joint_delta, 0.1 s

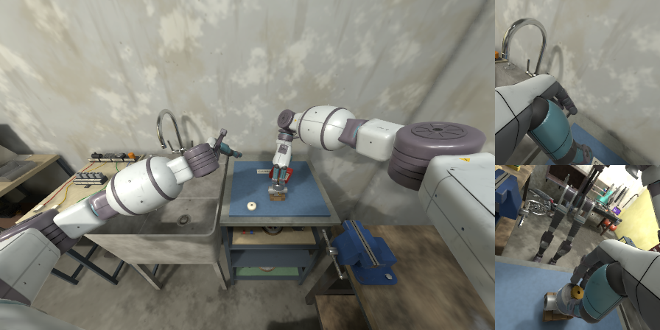R joints 105 12 -105 56 -52 98 54, 731 -1 140, 0 0 -100, -98 21 0, 29, tips 22 33 153, 34 83 154, 10 83 155. L joints 53 53 -43 125 10 -77 131, 736 225 253, 68 -46 -57, -56 -83 0, 44, tips 22 -14 153, 22 -101 154, 8 -54 93. Torso joints 527. Camera 163 19 654, 76 18 -62, 23 -97 0

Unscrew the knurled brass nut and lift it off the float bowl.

R499501502500503497504501t500499500i500501500m500500500 L500500500499500501500501t500500500i500500500m500499501
